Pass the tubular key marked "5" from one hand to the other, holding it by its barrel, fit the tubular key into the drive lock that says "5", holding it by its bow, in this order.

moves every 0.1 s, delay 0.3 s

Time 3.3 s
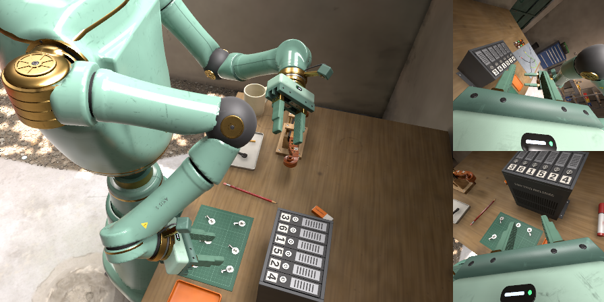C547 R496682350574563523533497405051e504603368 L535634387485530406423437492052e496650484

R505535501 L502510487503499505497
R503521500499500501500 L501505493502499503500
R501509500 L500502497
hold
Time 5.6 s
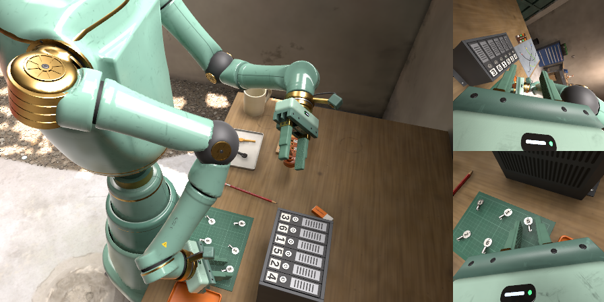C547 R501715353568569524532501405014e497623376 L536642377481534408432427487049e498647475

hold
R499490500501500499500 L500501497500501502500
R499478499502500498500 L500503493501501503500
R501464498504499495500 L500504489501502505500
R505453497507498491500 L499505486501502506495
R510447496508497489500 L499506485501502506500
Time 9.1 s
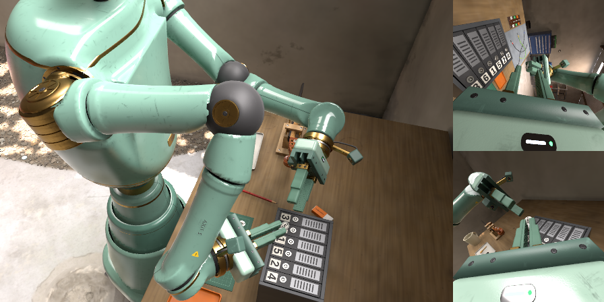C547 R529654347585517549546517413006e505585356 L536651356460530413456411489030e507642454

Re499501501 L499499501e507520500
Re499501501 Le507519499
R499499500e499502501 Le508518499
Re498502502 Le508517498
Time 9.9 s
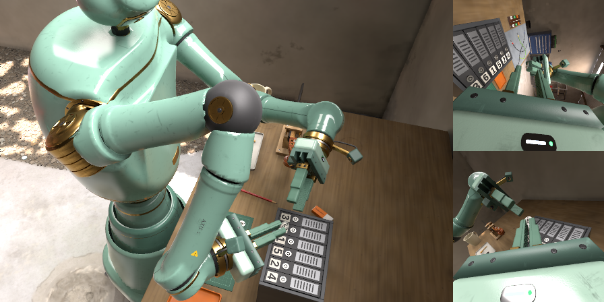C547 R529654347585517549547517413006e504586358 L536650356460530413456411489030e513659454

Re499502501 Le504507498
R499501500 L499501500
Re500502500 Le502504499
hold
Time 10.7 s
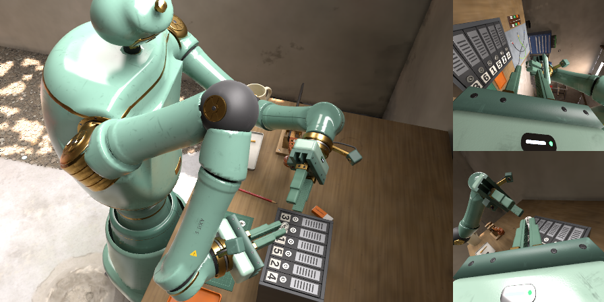C547 R529654347585517549547517413006e503587359 L536651356460530413456411490030e517667453

L497502493501500500489
L495504485501500500486e501494495
L493505482e502492496
L493505484e502494497
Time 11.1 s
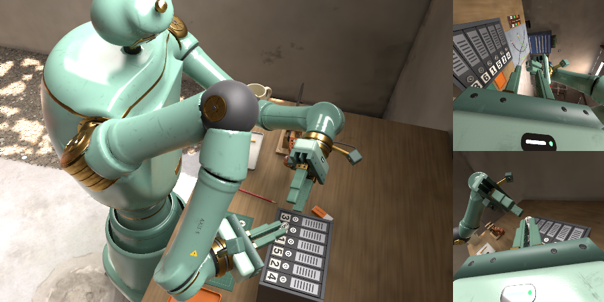C547 R529654347585517550547517413006e503587359 L536651356460530413456411490030e517667453

L494504488e501495497
L496503492e501497498
L498501496e501498500
L498501498e502498501
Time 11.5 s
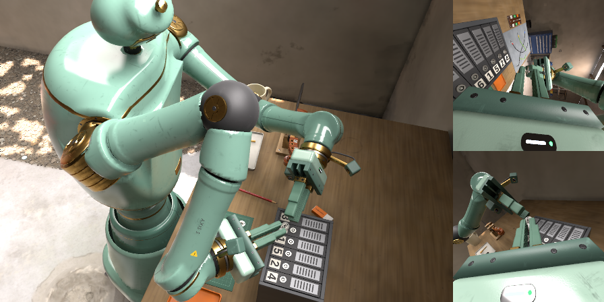C547 R529654347585517550547517413006e503587359 L534653350460531414456411489016e517664451

Le502499502
hold
hold
L500499500500500500484
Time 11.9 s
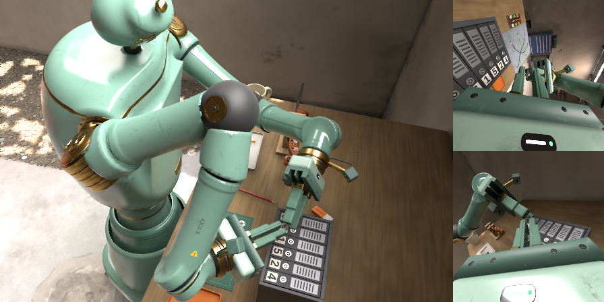C547 R529654347585517550547517413006e503587359 L533654347460530414456411489016e518663451

hold
hold
hold
hold
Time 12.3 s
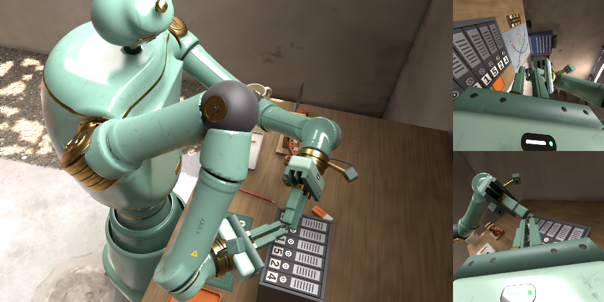C547 R529654347585517550547517413006e503587359 L533654347460530414456411489014e518663451

hold
hold
hold
L499499501
hold
hold
R500499500500501500539
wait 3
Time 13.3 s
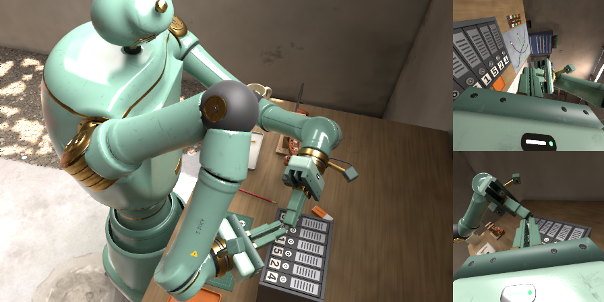C547 R529654347585517550547517413006e503587359 L533654347460531414456411489001e518663451

hold
hold
R491498495e492492485
R482497490e485487472 L499499500500501499500
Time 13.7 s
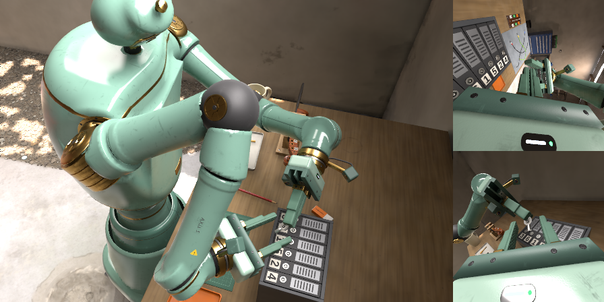C547 R529654347585517549546517413045e503587360 L532654347460530414456411489001e518663451

R478496487 L499501499501503494500
R480497488 L499503498501506488500e509484501
R483498489500500499500 L500503499501508484500
R486498490 L500502499501508483500
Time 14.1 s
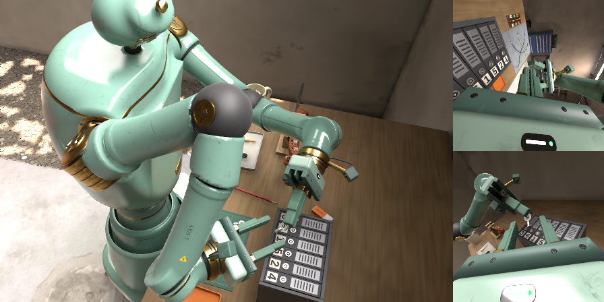C547 R525654344586517549546517413045e500585354 L532654347459531414455411489001e518662451

R487498490 L499501498502508484500
R489499492 L499500498502508484500
R492500493500501499500 L500500498502508483500
R494501493 L501500498502509483500
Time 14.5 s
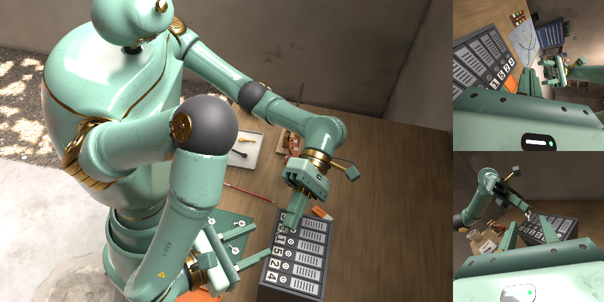C547 R518653340586516549546517413045e494582344 L532655346458542419435424494001e521655451

R495501493 L501500498502509483500
R496501494499500499500 L500500498501508483500
R497501496 L500501498501508483500
R498501496 L501502498502508484500
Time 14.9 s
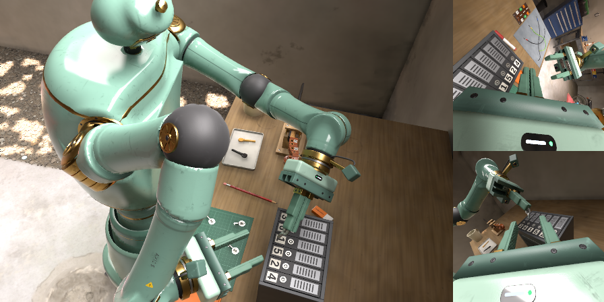C547 R515653336586515548546516413045e491582339 L533655345460554426419442502001e523647448

R499502496500501499500 L501503498502508484500
R500502496 L501505498502509483500
R501502497 L501507498501509483500
R501502498 L502510499501508483500
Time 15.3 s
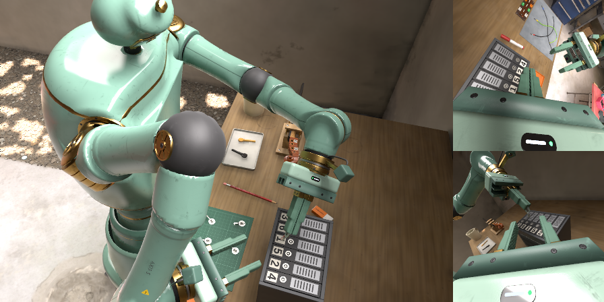C547 R514654334587514548546515412045e490582336 L533656344466564431408463511001e523640446

R502502498500500499500 L502512499502508483500
R502502498 L501514499502508484500
R501502499 L500514499501506489500
R501501500500501499500 L500513500500503493500
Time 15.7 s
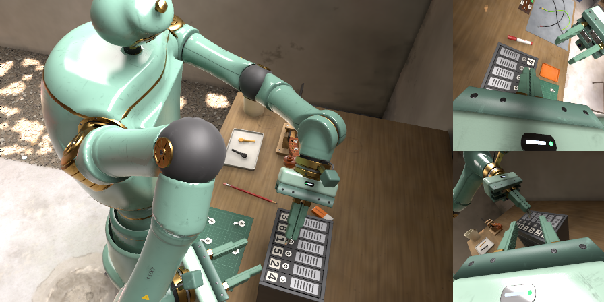C547 R514655333587514547545515412045e490584334 L534660344475573436404487523001e522637444

L500508501500501497500
R500500500 L500504500
hold
hold
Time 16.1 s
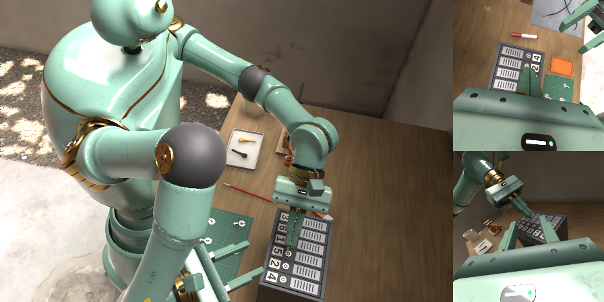C547 R515656332588512547545514412045e490585333 L534666343481577439405501530001e522637444

hold
hold
hold
R499499500
hold
R499499501
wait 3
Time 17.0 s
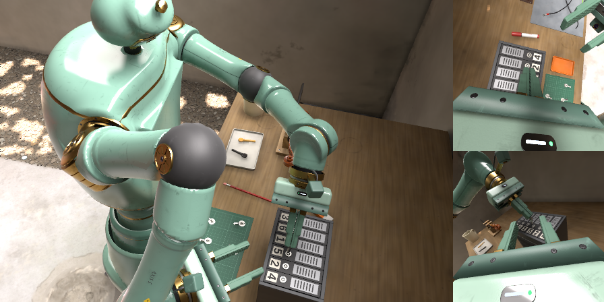C547 R515656332588512546545514412045e490585333 L535666343481577439405500530001e521638443

L500503501
L501506501500500499500
L501507501
L500505501
L500503501501500500500
hold
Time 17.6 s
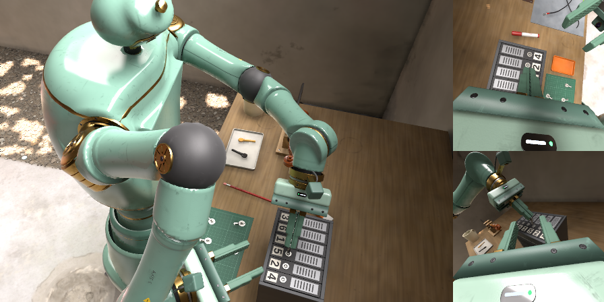C547 R515656332588512547545514412045e490585333 L535668343482577439405501530001e521639444

hold
hold
L499501501
L499502501500501499500
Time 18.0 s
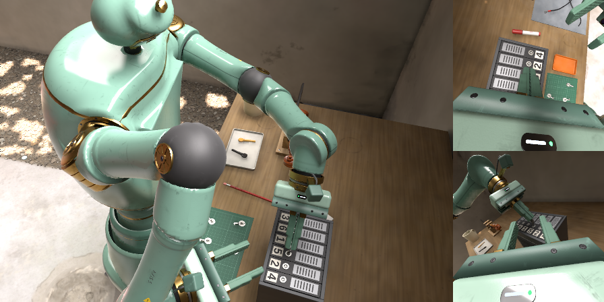C547 R515656332588512547545514412045e490585333 L535669343482578440405501530001e521639444

L499502501
L499502500
L500502500
L500503500
L500504500
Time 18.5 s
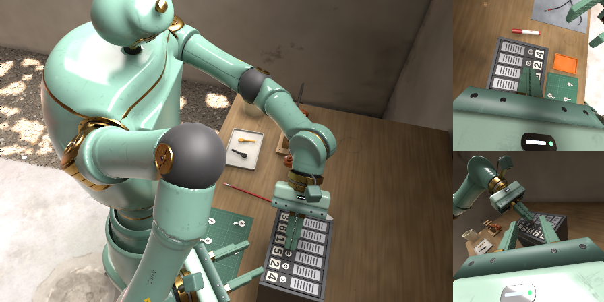C547 R515656332588512547545514412045e490585333 L535670343482578440405502531001e521640444

L499505500
L499506500
L500506500
L500505500
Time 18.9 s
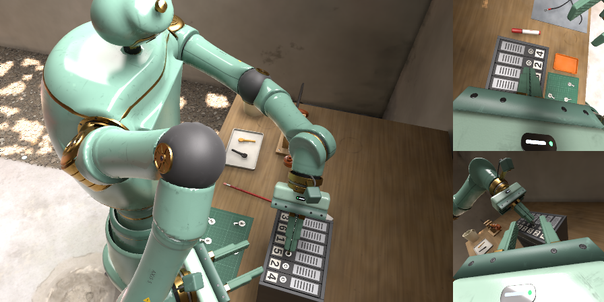C547 R515655333588512547545514412045e490585333 L535671343482578440405502531001e521640444

hold
hold
L500503500
L500500500
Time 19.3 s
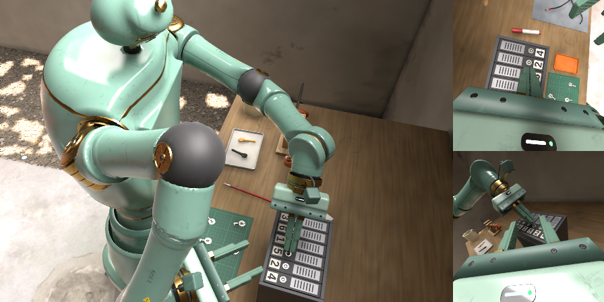C547 R515655333588512547545514412045e490585333 L535672343482577439405502531001e521641444

hold
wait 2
L499499500500500500529
hold
hold
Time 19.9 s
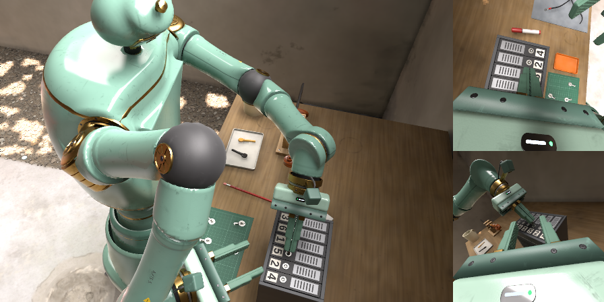C547 R515655332588512546545514412045e490585333 L535672343482578440405502531001e521641444

hold
L501496503
L502490508
L504480515e509496512
L506469522e513492518
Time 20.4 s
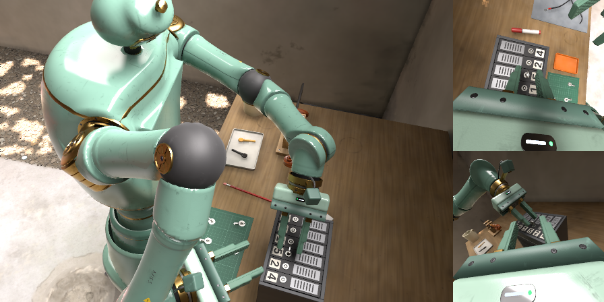C547 R515655332588512547545514412045e490585333 L535672343482578440405502531030e521640444

L507466524
L506470521
L503478515
L501488508
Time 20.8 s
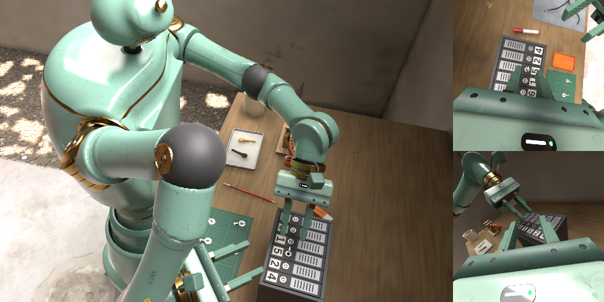C547 R515656332588512547545514412045e490585333 L537664349482578440405502531030e525639449

hold
hold
hold
hold
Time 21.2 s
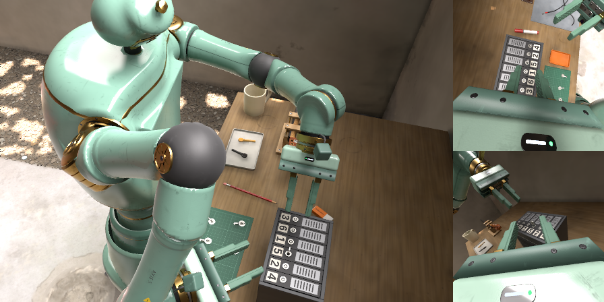C547 R515655332588512547545514412045e490585333 L539655356482578440405502531030e529634454

hold
hold
hold
hold
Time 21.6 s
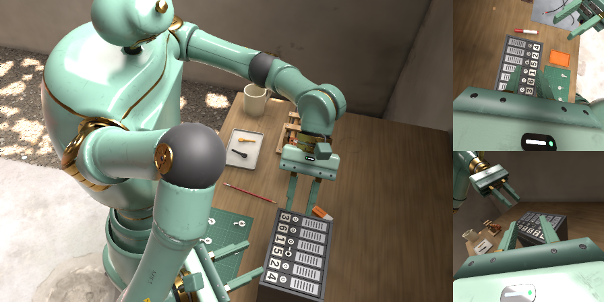C547 R515656332588512547545514412045e490585333 L539655356482578440405502531030e529634454

hold
hold
hold
hold
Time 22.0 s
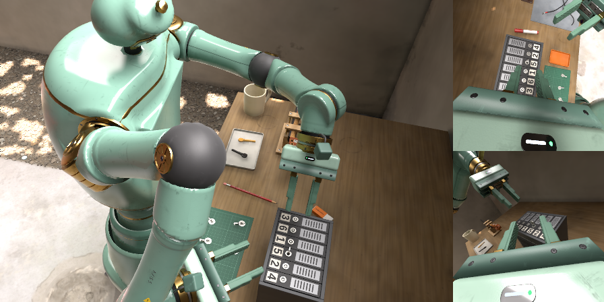C547 R515656332588512547545514412045e490585333 L539655356482578440405502531030e529634454

done
